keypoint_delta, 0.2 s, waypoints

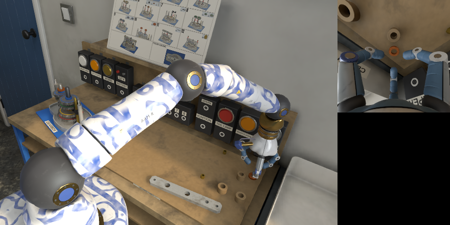R 340 633 646, 0 100 0, 32 1 95, 45, tips 0 -31 134, 26 15 133, -26 15 133. Base. Camera 685, 4 55 84, 100 -7 0

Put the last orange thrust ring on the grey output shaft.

R500506500503501506500500496t500502499i498498500m502499500 B500500500
